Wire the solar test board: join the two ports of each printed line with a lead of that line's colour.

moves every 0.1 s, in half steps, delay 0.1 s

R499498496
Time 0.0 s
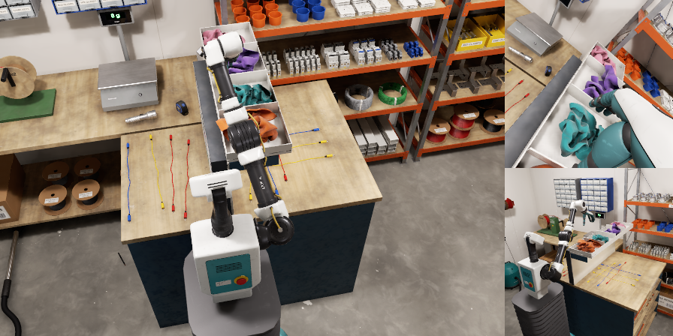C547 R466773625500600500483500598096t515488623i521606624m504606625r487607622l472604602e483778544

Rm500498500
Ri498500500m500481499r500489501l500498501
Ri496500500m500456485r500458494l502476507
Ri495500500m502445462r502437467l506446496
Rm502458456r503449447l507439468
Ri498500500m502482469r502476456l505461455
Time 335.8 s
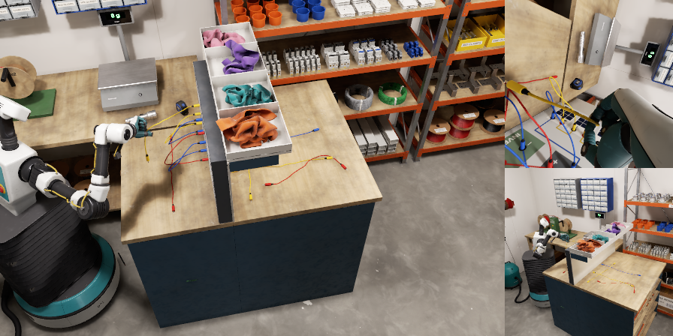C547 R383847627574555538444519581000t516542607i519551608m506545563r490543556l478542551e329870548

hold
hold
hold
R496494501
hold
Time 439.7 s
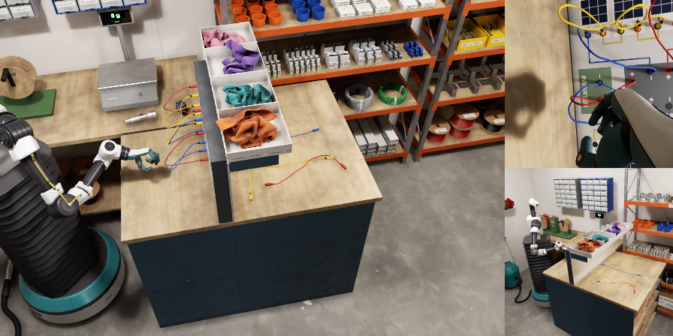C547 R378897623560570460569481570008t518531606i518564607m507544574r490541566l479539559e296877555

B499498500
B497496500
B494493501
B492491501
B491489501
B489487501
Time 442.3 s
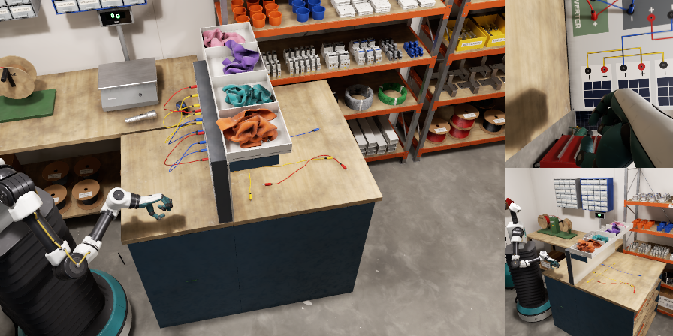C547 R400897554561570463566481573008t518531606i518564607m507544574r490541566l479539559e321877482

B469463503
B469463503
B469463504
B470464504
B471465503
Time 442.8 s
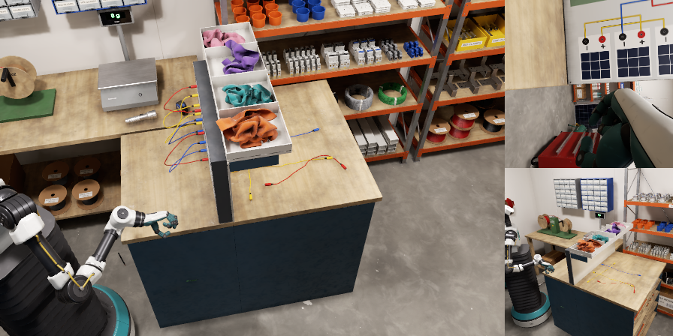C547 R408897531562570463565481573008t518531606i518564607m507544574r490541566l479539559e330877459

B472466503
B472467503
B473468503
B475470503
B476471503
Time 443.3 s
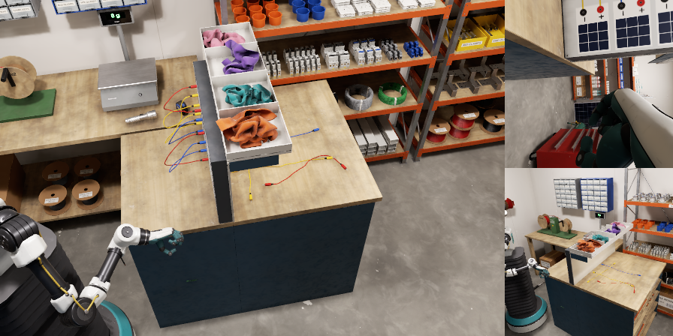C547 R415897511562570464564481574008t518531606i518564607m507544574r490541566l479539559e338877438

B476472502
B478474502
B480475502
B481477502
B483479502
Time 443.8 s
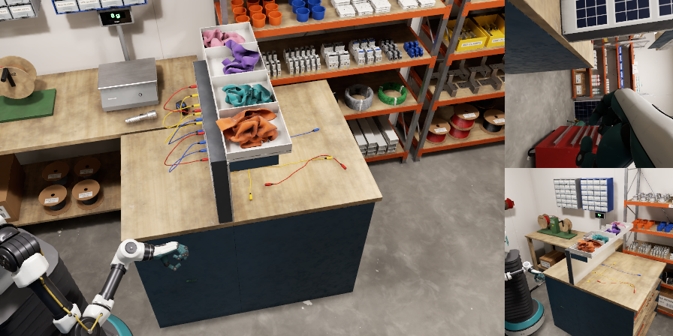C547 R421897495563570465564481575008t518531606i518564607m507544574r490541566l479539559e345877421

B484481502
B486483502
B487486501
B490488501
B491490501
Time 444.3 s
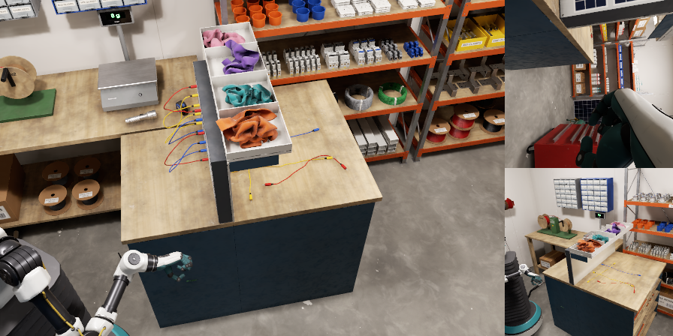C547 R426897484563570465563481575008t518531606i518564607m507544574r490541566l479539559e349877410

B494492501
B495494501
hold
B499499500
B500498501
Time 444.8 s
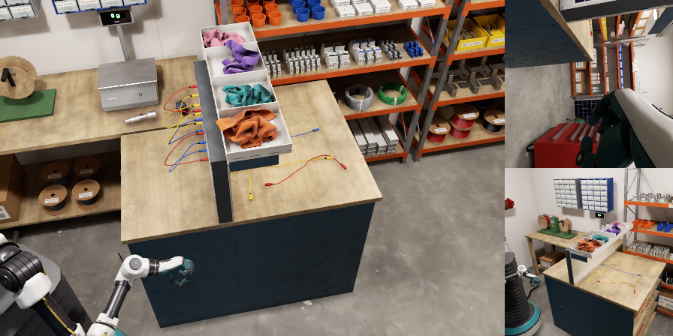C547 R427897480563570466563481575008t518531606i518564607m507544574r490541566l479539559e351877406

B501495502
B502492504
B502488505
B503485507
B504482508
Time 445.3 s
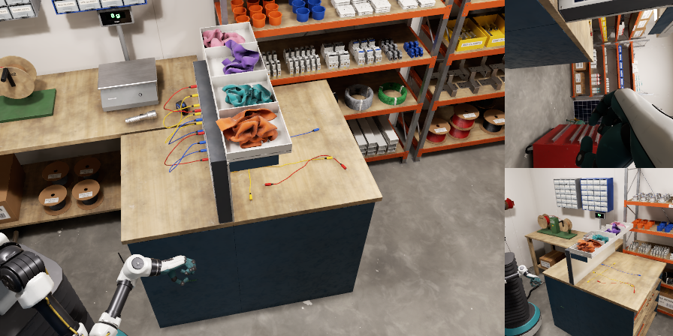C547 R430897481563570466562481576008t518531606i518564607m507544574r490541566l479539559e355877405

B505479510
B505475512
B506472513
B506470514
B507467515
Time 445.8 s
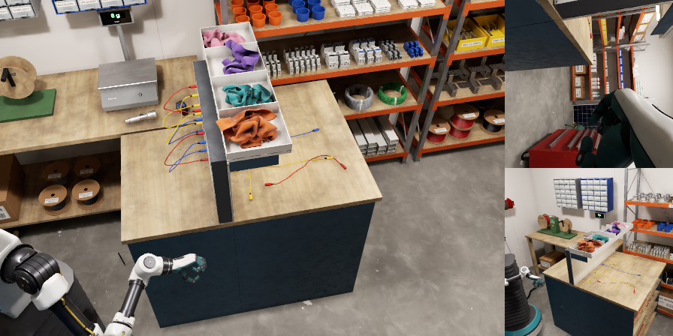C547 R441897483565570468559481578008t518531606i518564607m507544574r490541566l479539559e369877405

B508465517
B509461518
B509459519
B509456520
B510455522
